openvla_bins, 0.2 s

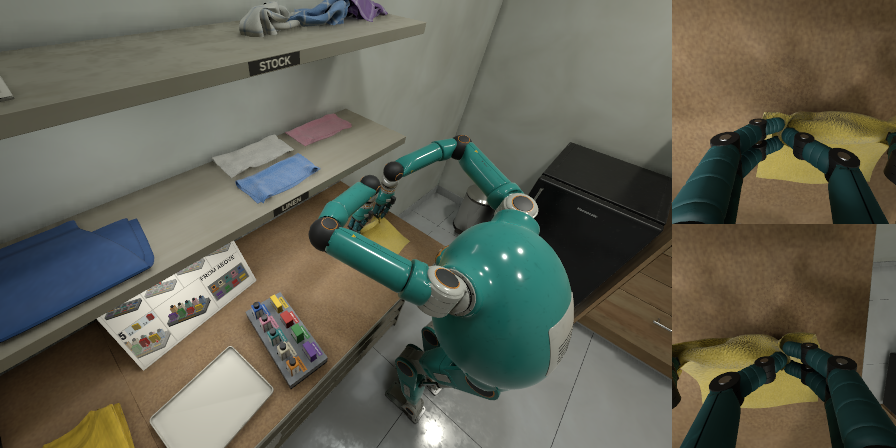R 180 -37 1266, -12 65 75, 71 -47 53, 0, tips 0 -5 143, 12 7 145, -12 7 145. L 87 23 1196, -12 66 75, 71 -47 53, 0, tips 0 6 143, 12 -8 145, -12 -7 145. Base. Camera 949, 5 -71 -70

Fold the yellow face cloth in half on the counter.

119 128 140 130 126 131 0 128 128 128 128 128 128 128 128 128 119 128 140 131 127 129 0 128 128 128 128 128 128 128 128 128 128 128 128
